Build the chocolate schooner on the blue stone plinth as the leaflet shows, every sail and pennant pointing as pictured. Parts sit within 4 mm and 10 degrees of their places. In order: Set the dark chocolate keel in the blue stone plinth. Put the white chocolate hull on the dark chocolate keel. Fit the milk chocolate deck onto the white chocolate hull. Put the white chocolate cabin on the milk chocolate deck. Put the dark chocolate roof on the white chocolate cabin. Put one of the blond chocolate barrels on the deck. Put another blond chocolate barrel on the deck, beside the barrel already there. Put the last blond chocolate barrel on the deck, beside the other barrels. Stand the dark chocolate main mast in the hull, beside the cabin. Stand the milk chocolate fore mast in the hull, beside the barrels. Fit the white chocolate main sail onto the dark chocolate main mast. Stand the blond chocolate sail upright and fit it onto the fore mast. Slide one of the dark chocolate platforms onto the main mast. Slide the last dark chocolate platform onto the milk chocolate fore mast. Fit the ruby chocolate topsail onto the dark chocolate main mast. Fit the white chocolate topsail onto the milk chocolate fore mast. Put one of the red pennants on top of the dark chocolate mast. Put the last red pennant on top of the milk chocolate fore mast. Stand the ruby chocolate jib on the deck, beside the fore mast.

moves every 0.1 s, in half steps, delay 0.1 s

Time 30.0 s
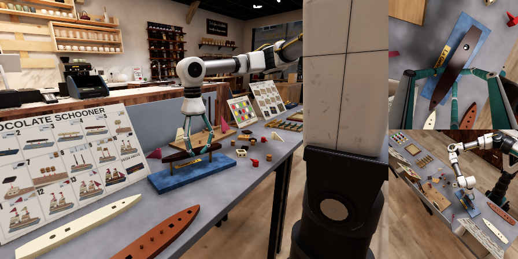C517 R498569420501600501552500415040t500469699i519515698m481516698e578489455

R502506497
hold
hold
hold
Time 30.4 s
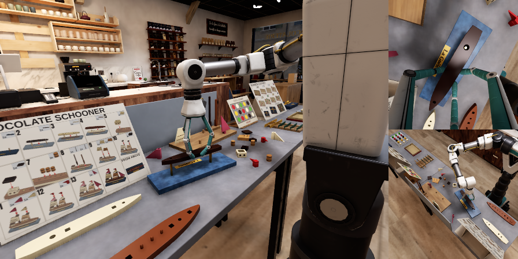C517 R498570420501600501552500415040t500469699i519515698m481516698e579489455

R499500497
R498504496
R498512496
R498522496
R499532497
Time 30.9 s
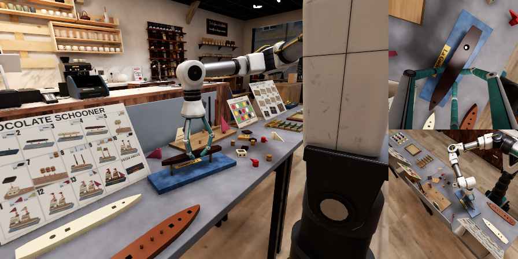C517 R498572420501600501552500415040t500469699i519515698m481516698e578490454

R499536497
R501538498
R501538498
R501532498
